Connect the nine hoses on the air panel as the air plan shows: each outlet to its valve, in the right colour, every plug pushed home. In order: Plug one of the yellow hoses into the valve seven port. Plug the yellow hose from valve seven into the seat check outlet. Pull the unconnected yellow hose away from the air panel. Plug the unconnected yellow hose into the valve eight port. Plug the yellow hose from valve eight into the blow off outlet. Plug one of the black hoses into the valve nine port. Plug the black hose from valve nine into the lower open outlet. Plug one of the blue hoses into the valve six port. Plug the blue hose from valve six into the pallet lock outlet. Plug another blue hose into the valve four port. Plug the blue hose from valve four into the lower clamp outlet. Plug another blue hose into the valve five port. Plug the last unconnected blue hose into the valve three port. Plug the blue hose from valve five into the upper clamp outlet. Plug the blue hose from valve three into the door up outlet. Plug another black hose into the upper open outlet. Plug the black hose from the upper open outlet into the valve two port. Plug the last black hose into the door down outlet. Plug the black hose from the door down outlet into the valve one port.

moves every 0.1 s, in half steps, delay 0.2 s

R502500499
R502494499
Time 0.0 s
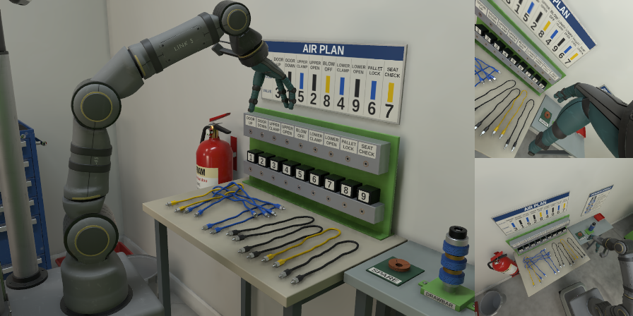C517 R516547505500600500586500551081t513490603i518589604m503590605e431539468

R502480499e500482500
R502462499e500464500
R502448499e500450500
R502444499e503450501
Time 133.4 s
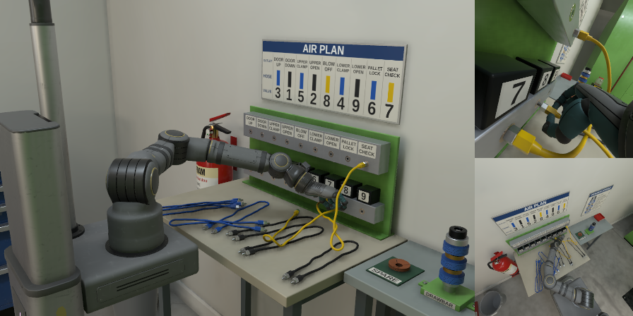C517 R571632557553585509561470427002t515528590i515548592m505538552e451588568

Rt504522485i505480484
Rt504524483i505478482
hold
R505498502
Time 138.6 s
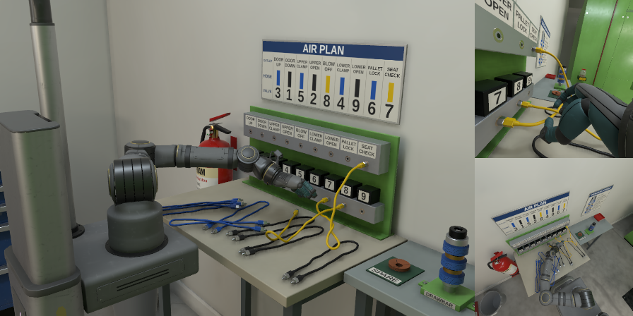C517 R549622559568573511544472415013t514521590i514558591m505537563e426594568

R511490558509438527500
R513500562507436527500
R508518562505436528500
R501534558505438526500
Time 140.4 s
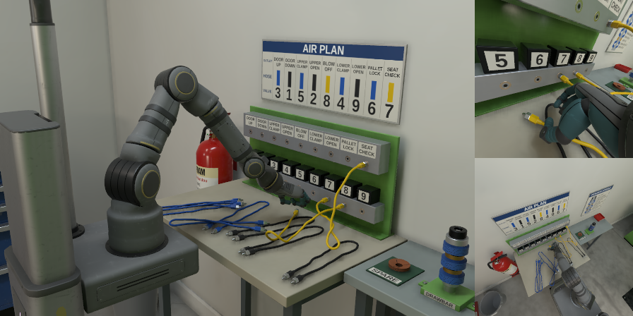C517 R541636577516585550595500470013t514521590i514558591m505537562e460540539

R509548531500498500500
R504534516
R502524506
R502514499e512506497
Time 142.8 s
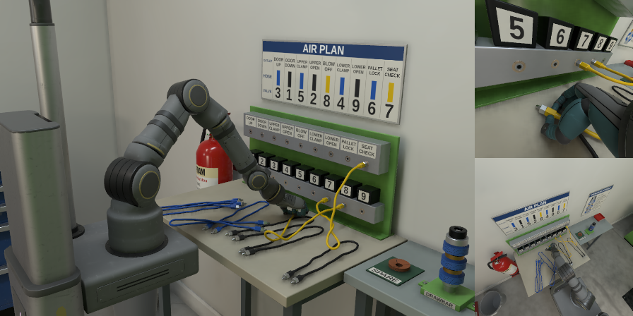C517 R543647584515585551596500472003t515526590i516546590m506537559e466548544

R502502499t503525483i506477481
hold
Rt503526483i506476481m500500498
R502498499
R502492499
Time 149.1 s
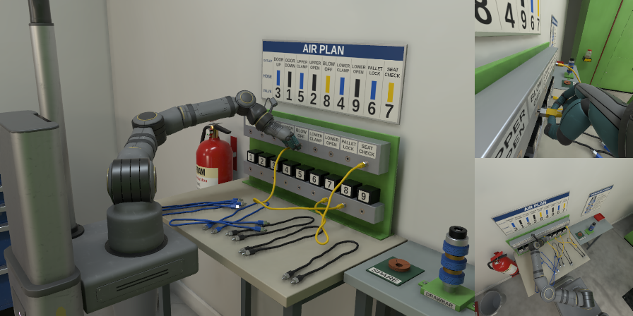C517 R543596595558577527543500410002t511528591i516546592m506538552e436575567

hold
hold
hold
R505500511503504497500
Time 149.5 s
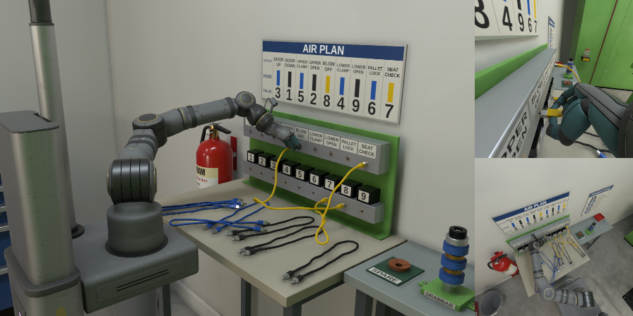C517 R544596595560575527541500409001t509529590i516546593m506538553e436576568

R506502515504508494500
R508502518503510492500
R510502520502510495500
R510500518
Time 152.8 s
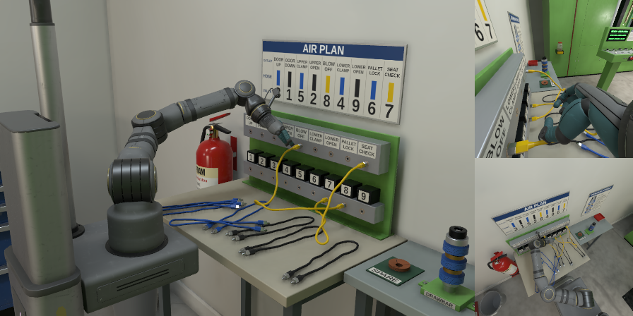C517 R538589581565575512506510401013t514521591i514558591m505537563e436573567

R509524403533562501500
R510526405528566499500
R511528407523568499500
R510530409518568501500
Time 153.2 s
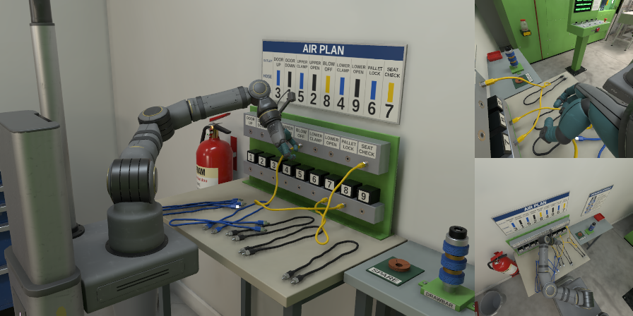C517 R540593563567575503469532410013t514521591i514558591m505537562e441571566

R511530413512570504500
R510530416509572507500
R511532417506574510500
R512532419506572515500
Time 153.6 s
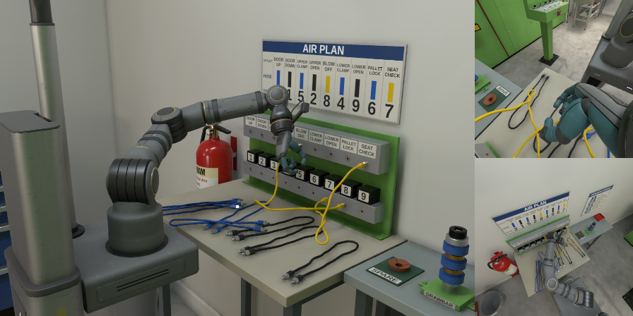C517 R541599546563576483435540436013t514521591i514558591m505537562e450571565

R512532419508572518500
R511534422509572520500
R511536422509572522500e601500430
R508538421513572525500e597480410
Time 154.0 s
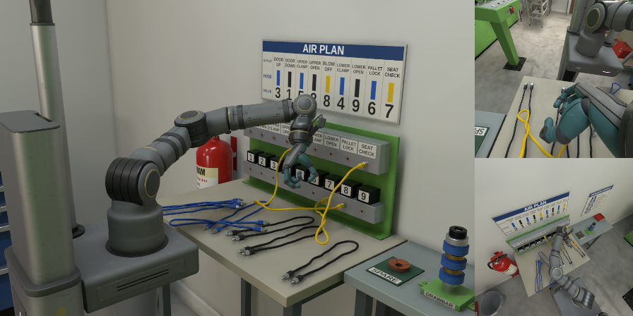C517 R542605531542582461410535474013t514521591i514558591m505537562e467572559

R508540421515570526500e589454382
R504540422516566524500e581446366
R504540427517562521500e568456352
R500544426519562518500e556482359
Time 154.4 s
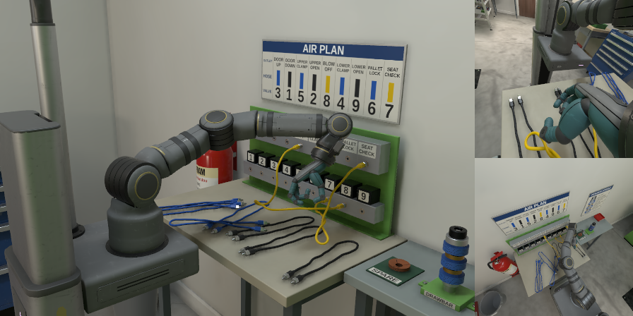C517 R542613516509589456404519520013t514521591i514558591m505537562e485569543

R496552424520562516500e546506377
R487564423518552512500e530516411
R480572426514538507500
R475570441508522503500
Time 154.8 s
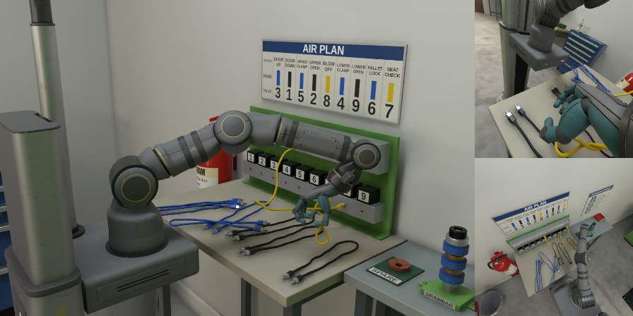C517 R541621503483593467418505556013t514521591i514558591m505537562e496565518

R475560456
R481540475
R491518489500500500500
hold
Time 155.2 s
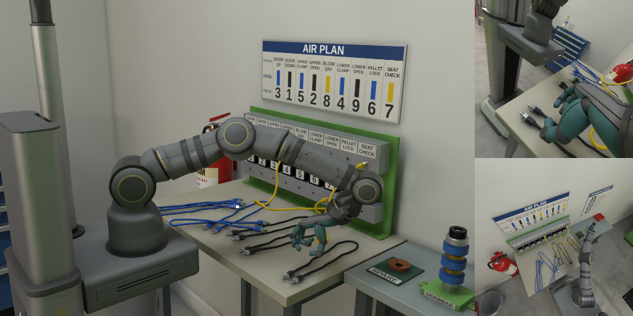C517 R537634493477594475426500567013t514521591i514558591m505537562e498567511

hold
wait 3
R499500503
hold
hold
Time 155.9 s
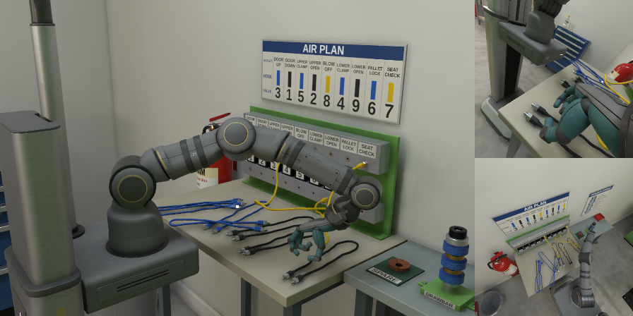C517 R536635492477594475426500567013t514521591i514558591m505537562e498568511

hold
R496516491508504508500
R493532483516508517500
R493542477519508520500
R491544480520508522500e514560429
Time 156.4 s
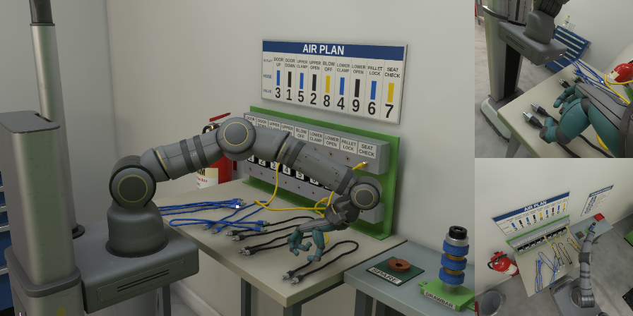C517 R536636492476594476426498568013t514521591i514558591m505537562e498568510

R493536483515506515500e509544418
R497530488510506509500e501532441
R501522493e500522474
R500516500e502514499
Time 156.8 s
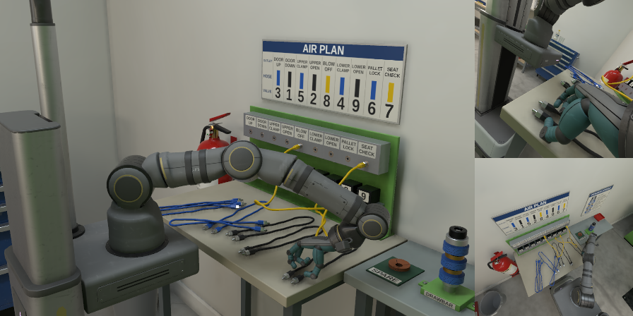C517 R534643489462592488431481570013t514521591i514558591m505537562e501579498

R502510499499500498500e502508506
R503506497498498496500e502504510
R507506495495496493500
R508506492488494488500
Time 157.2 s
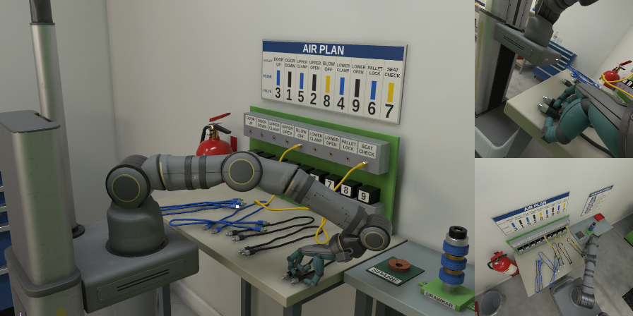C517 R534646488461592490432479570013t514521590i514558591m505537562e502582496

R506504493481492482500i500500501
R504506494478492479500e492452549
R503510497481492480500i500498501
hold
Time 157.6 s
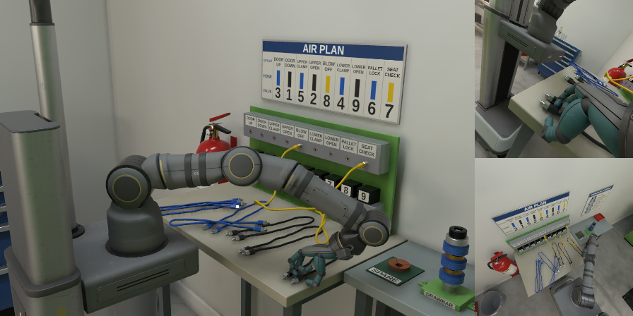C517 R535646486468593484429487569013t515522590i514559591m505537562e501579498

hold
R500516496i500498501
hold
hold
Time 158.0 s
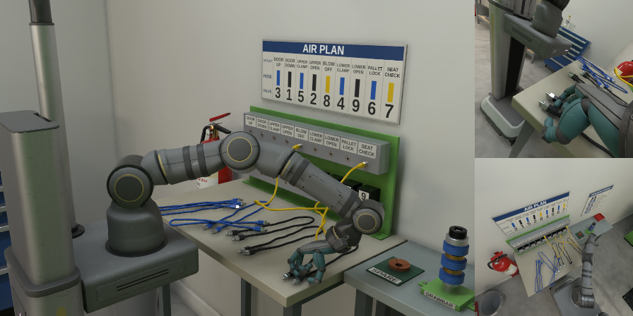C517 R536646486475594477426497568013t515521591i514557591m505537562e501574504

Ri499504503
R500502500497500497500i499502500
hold
Ri499503500
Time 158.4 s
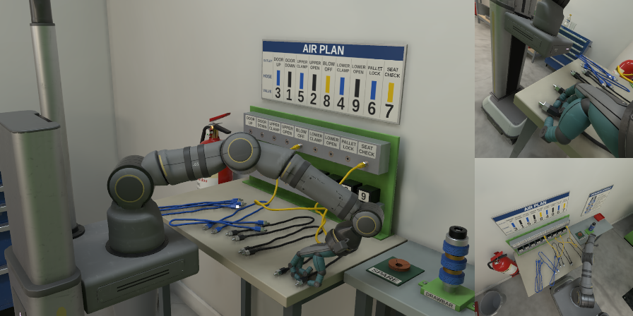C517 R536647486476594476426499567012t515522590i515555592m505537562e501574504

Rt499499501e501498493
Re498494486
R501490502i500502501
R500476504
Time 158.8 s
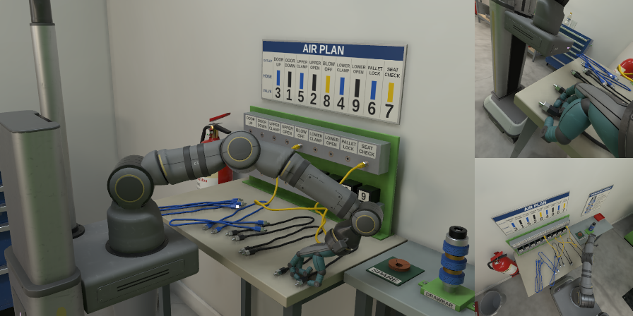C517 R536648485477594475426500568012t515522590i514557591m505537562e500573504

R498472505505500507500
R495482504512500514500i500499500
R494494502520500522500
R492498506523500525500e508550447
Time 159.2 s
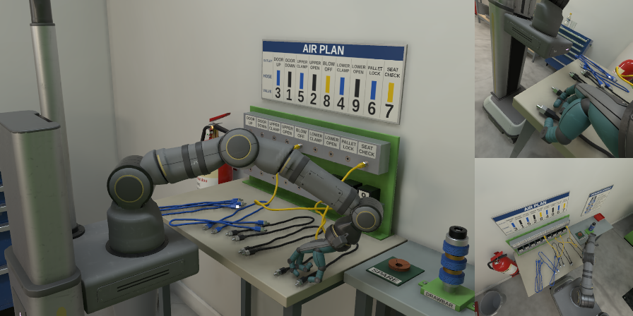C517 R536644486476594476426499568014t514521591i514559592m505537562e500571503

R493504503517500519500e504542446
R498516501
R500520500
R501516502
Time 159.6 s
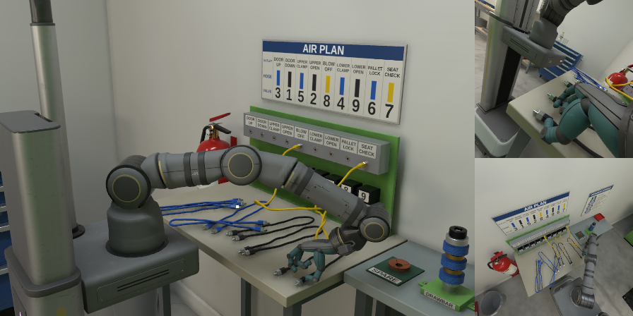C517 R534644487464592487428481566014t514521591i514558592m505537562e501579495

R504508498
R505506496499500498500t500501500
R507506495492498492500
R508504494485498485500e495462524
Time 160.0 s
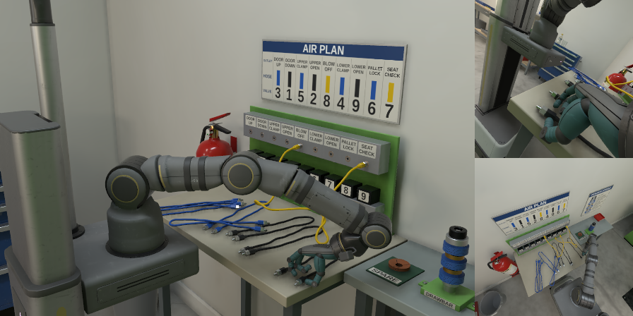C517 R534646487463592488428479566013t514521590i514558592m505537562e501583494

R508504494480498478500t500497501e495448539
R507504495482498477500t500496501e493448544
R503504497487500484500e494464533
R501502497492500492500t499496502
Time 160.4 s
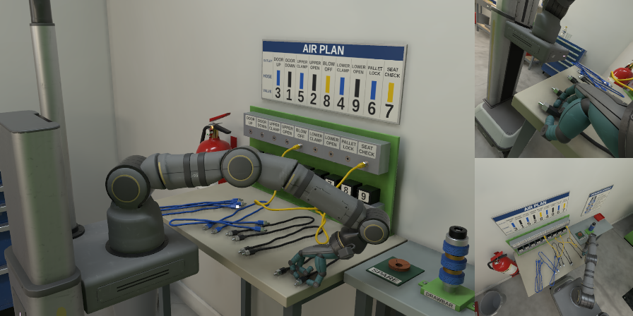C517 R536647486470593481426490567011t515524590i514558592m505537562e501578497

R501502497497500497500
Rt499498501
hold
hold
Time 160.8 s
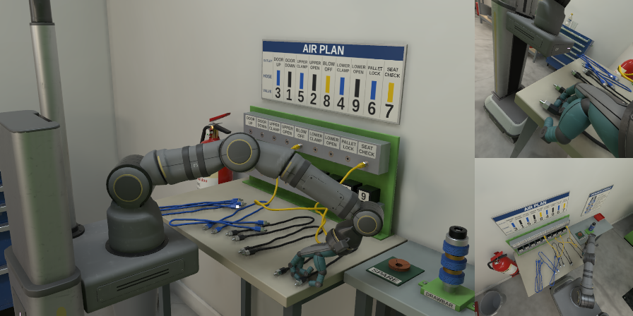C517 R536647485477594475425500567013t515521590i514558592m505537562e500573501

Ri500499500
Rt500504500i500495500
hold
Rt500504500i500495500
Rt500503500i501495500
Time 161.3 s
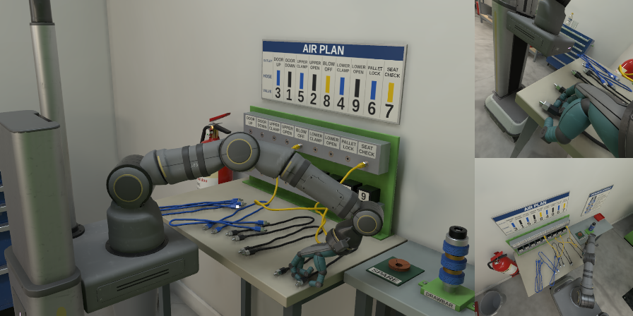C517 R537647485477594475425500567011t515522590i514555591m505537562e500573501

Ri501495500
Rt500502500i501495500
Rt500500499i500499499
Rt501511495i502490494m500500498
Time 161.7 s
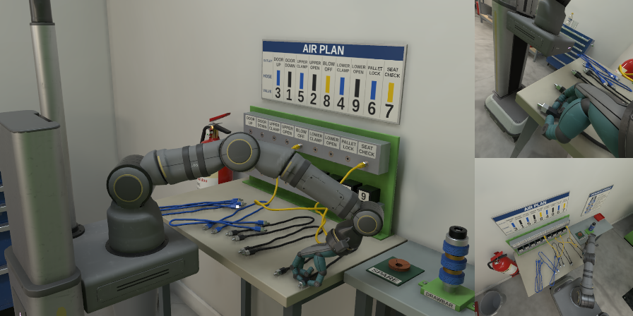C517 R537648485477594475425500567006t515525590i515550592m505537562e500573501

Rt502520489i504482487m500500497
Rt502520489
Rt502516492i502486492m500500497
Rt502511495i502489495
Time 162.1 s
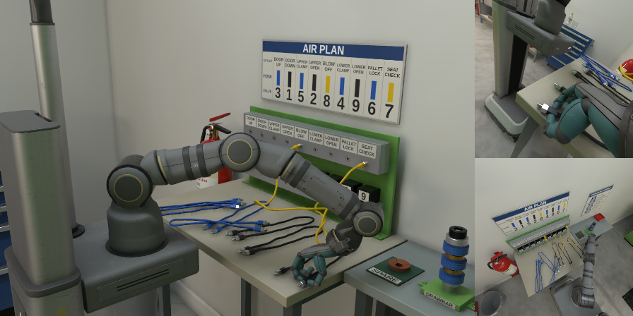C517 R537648485477594475425500567002t515527589i516547590m505537560e500573501

Rt502510496i502490495m500500497
Rt501510496
Rm500500497
Rt501511494i502489494
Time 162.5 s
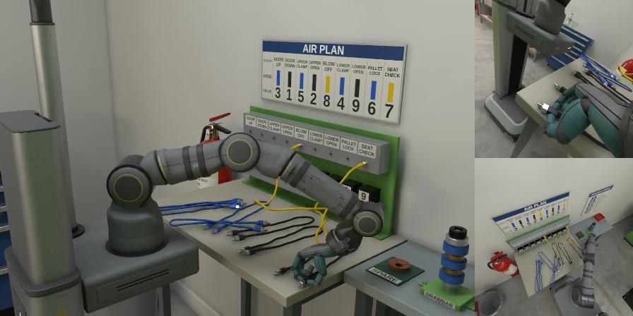C517 R537648485477594475425500567002t515528589i516548591m505537557e500573501

R500498500t502515492i503486492m500500498
R500492500t502513493i502488493m500500498
R501486502t502510495i501490495e499496507
R501478502m500501499e497494514
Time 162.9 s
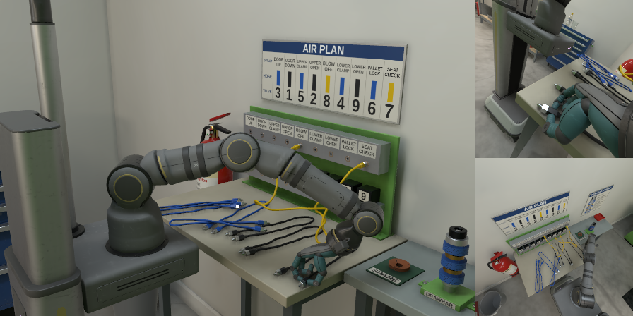C517 R537648485477594475425500567002t515528589i516547591m505537554e500573501

R498470505500506500500e496486517
R493458509500512500500t501511495e493476520
R486442519501526502500
R480428526501538502500
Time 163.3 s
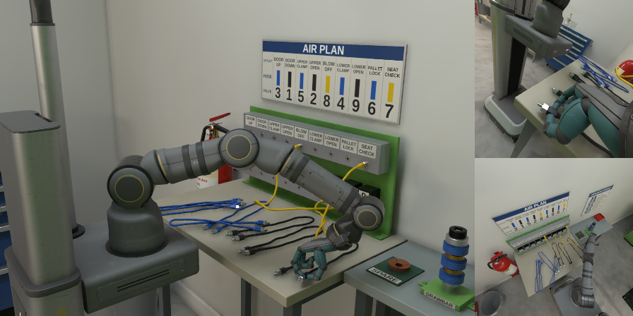C517 R536643485477594475427500568003t515527590i516547591m505538553e500572503

R476418532499548503500
R473418535499554503500t502513493i502489493
R474422537502558504500t502516491i503486491
R476426536502560504500t503518489i503484489e453430496
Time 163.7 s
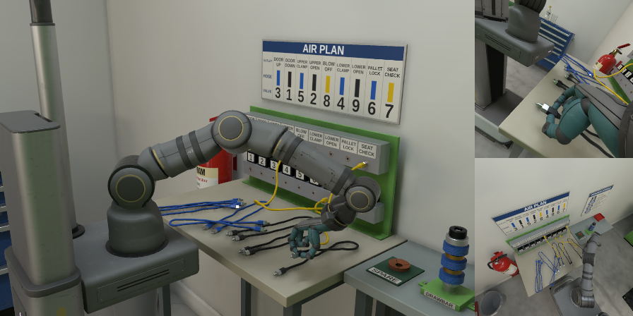C517 R533630490471594481445500584003t515527590i516547591m505538553e496562506

R480436530501562502500t503520488i503482488
R489448524501568502500t504522486i504481486
R500466515503574501500t504523485i505480484
R509482507503580501500
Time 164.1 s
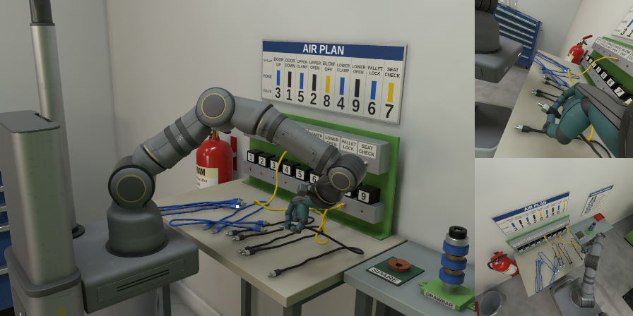C517 R528618497465593494481499598002t515528589i516547591m505538553e488549506

R514494503503582501500
R517498499503584501500
R519500499503586501500
R519500499502586499500
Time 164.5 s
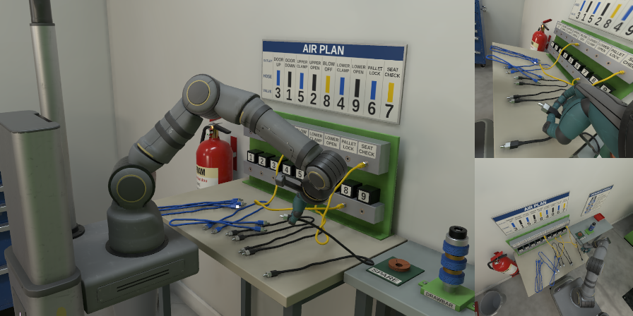C517 R530615499466593513530498595001t515529589i516547590m505538553e481542505

R519502499502586499500
R517502499502586499500
R517502499499586498500
R517500499499586498500
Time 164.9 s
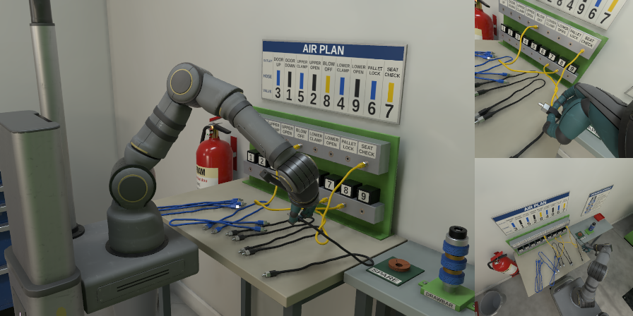C517 R534615499478593530575497566001t515529589i516547590m505538553e473536505

R515500505499584498500
R514500514501580497500
R513498531501574497500
R513496551498568496500
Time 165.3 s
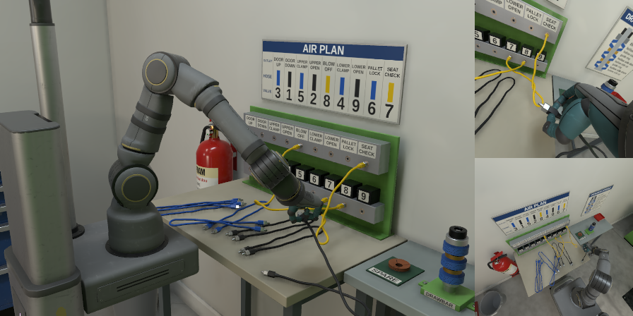C517 R537615500497593538598496517001t515529589i516547590m505538553e460529506

R510494561498554496500
R506494556498540496500
R505494548499530498500
R501498545498524501500
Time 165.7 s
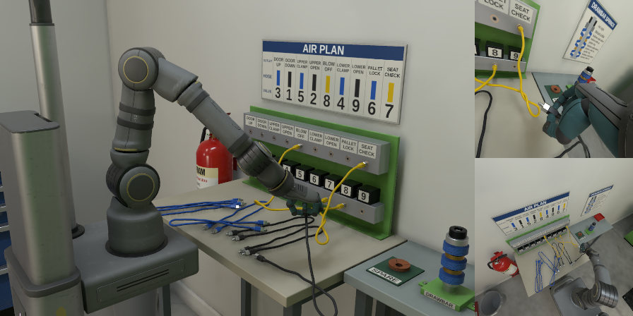C517 R540614508514592536597494478001t515529589i516547590m505538553e447526503

R506494552498526496500t504520487i504482487m500500499
R510492565498532494500t503516491i503485491m500501498
R511490578498538494500t502512494i502489494
R514496585498542494500t502513493
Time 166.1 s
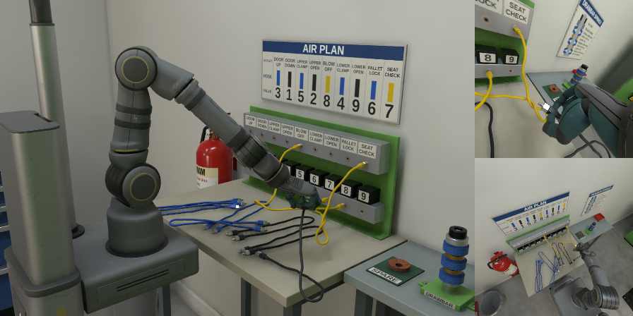C517 R541614517521592533592493461002t515528589i516547591m505538552e444525503

R522500588498544494500t503515491i503486491m500499501
R538508586497542493500t503518489i502484489e557520569
R553514580494538492500t504520487i504482486
R570526564494534490500t504522485i505480485
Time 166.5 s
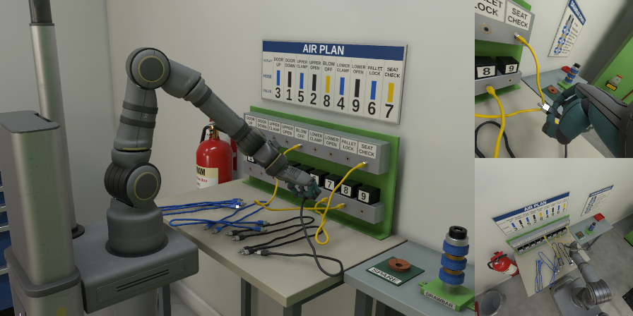C517 R544613532532592524578489439002t515528589i516547591m505538552e448526510

R583534552493528488500t504523484i505480484
R592544533489524485500t503523485
R594548517487520484500t503524485i506478483
R584548504488516486500
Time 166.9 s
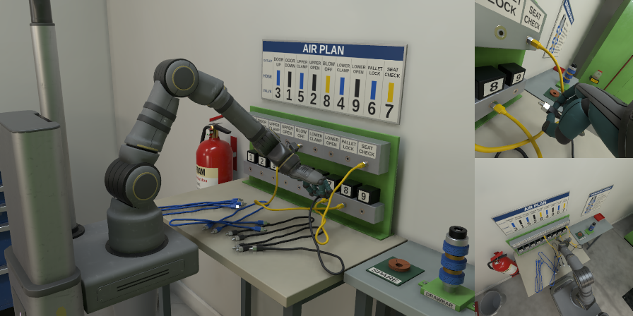C517 R557618543541590513563482424001t516529589i516547590m505538552e462534525

R572542496491510489500
R556542489494506492500t504524484i506477482
R546544485
R531540491
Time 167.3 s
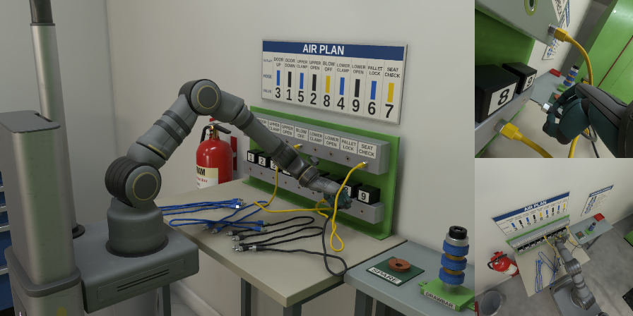C517 R572626544549587502553472420001t515529589i516547591m505538552e474547536

R519528499t503523485i505478483
R510514502t503521487i505479485
Rt503517491i504483489m500501499
Rt502513494i503486492
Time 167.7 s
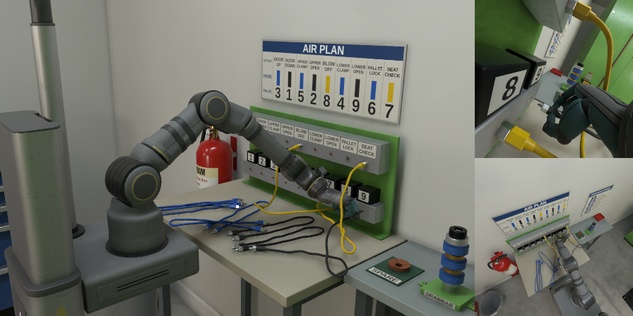C517 R577633543550587501552471420001t514529589i516547591m505538552e479554538

Rt502513494i503487493
Rm500500501
hold
hold
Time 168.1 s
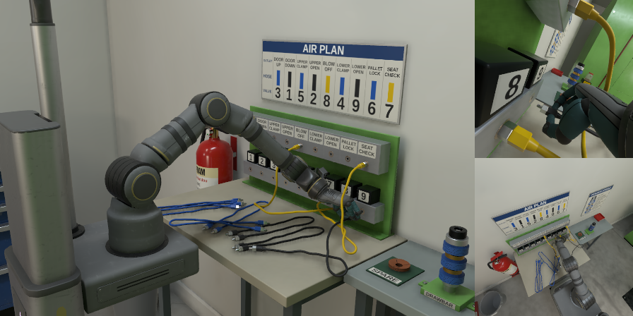C517 R577633543550587501553471420003t514527590i515547592m505539551e480555538

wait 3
R505498502501500497500
R508494503504498494500
R510492504505498491500
R510492504505498491500
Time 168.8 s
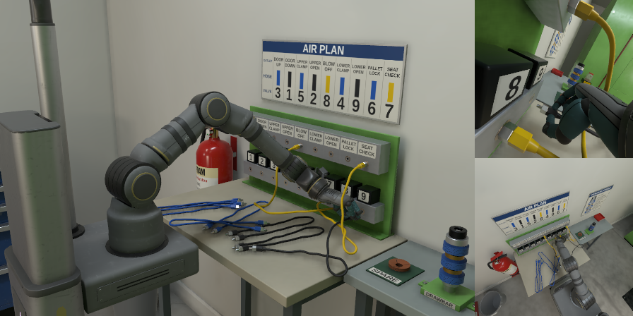C517 R578633543551586501552471420003t514527590i515547592m505539552e480555538

R510496504
R509498507
R509498505
R507498506
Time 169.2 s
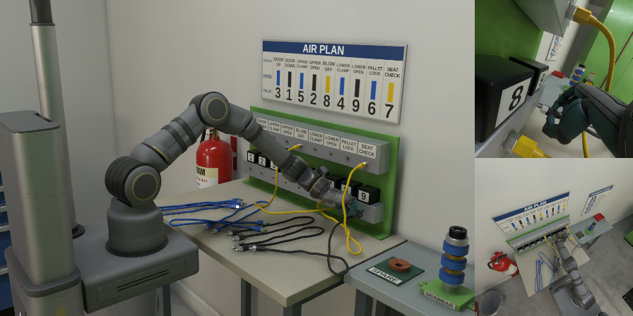C517 R580632544554584504552470420003t514527590i515547592m505539552e480556539

R506498504
hold
Rt503517491i503485491m500499500
Rt504519489i504483489
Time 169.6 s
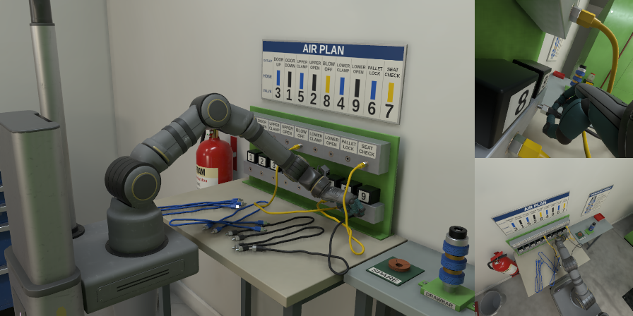C517 R581632545554584504552470420003t514527590i515547592m505539552e480556539

Rt504521487i504481487
Rt505523485i505479484
Rt505525483i505478482
Rt506526482i506477481
R503500503
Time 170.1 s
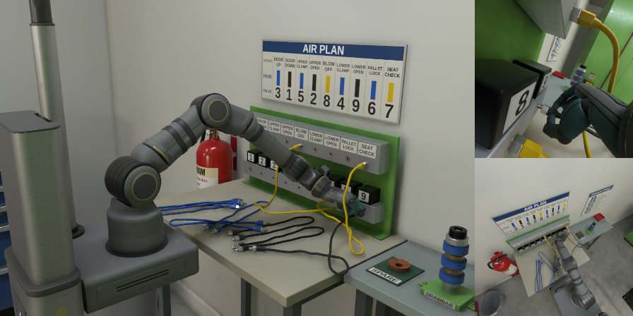C517 R581632545554584504552470420002t514528590i516547592m505538552e480557539

R504500505
hold
hold
R503498503
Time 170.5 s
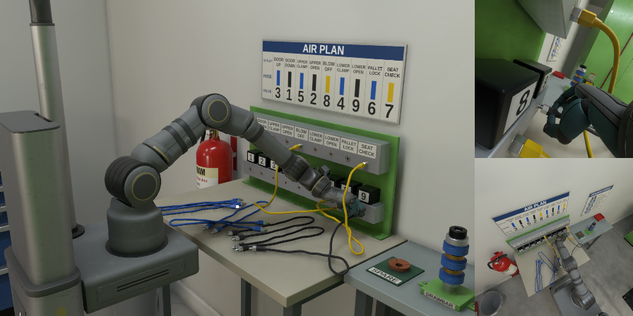C517 R581632545554584504552470420001t513529590i515547592m505538552e481557539

hold
hold
R504498505504500494500
R504498505508500488500
